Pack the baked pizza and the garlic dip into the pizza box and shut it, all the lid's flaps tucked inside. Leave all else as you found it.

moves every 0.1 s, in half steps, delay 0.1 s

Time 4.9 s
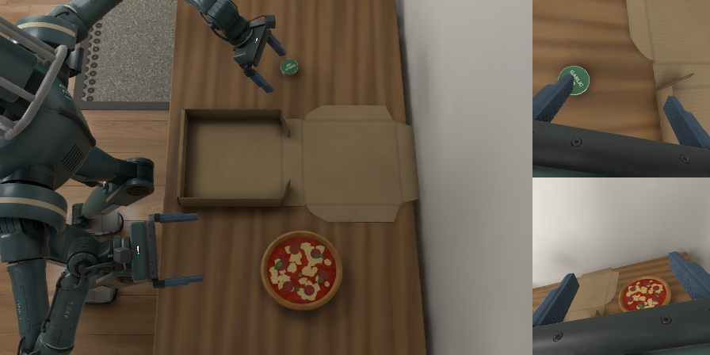C567 R471823353599510512511513401110e385870303 L510878487560577476472492404110e423853550

L518492549509480498500e498478502
L511492535505486497500e498486502
L506496520502492498500e498492502
hold
hold
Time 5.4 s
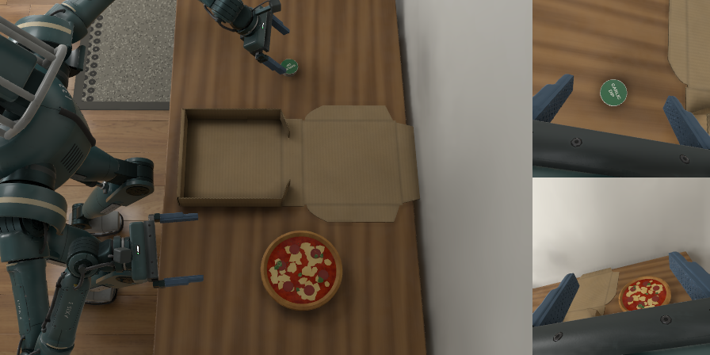C567 R471822353599510512511512401110e385870303 L515876501564577495492500400110e422847550

R500500498502500500500
R507494487509506496500
R512484472520512492500
R521472449536520485500
R527462430550528478492
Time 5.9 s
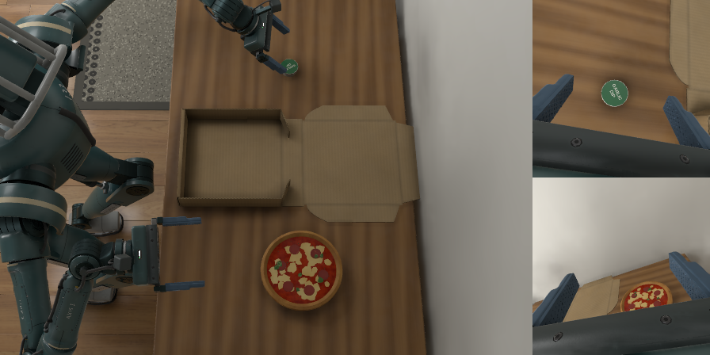C567 R473820348600505506505523403110e386872304 L515876501564577495492500400110e422847550

R529454420558530470500e542540525
R526448418559528464487e556548535
R521446423558520457500 L500500500
R515444432553512454495
R507444446545504450500
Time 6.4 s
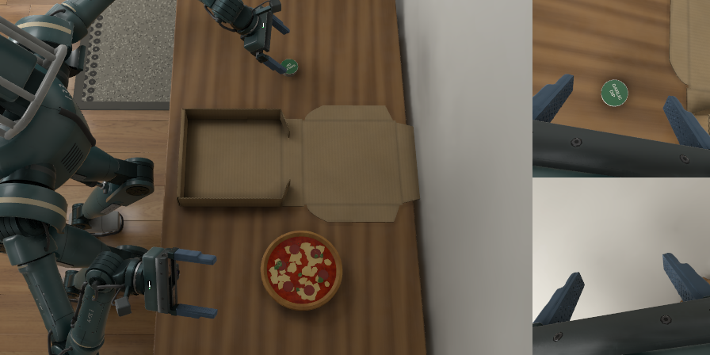C567 R480807327595477479501571429092e398883311 L515876501564577495492500400110e422847550

R506446462537496451494
R506450481527484453500
R508454500520474455494
R512468521512464464500e518520530
R516482540504456474495e493508503
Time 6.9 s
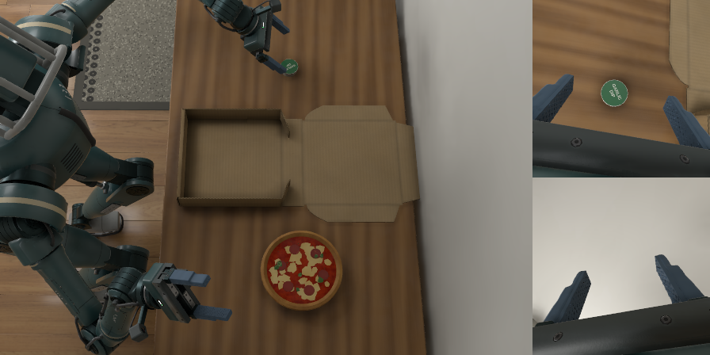C567 R483793322581445480542579456079e411893325 L515876501564577495492500400110e422847550

R523502556497448487500e461490465
R531522566492446500495
R532544562489452514500
R531558556489458522500e412420415
R528558549490464527494e418398425
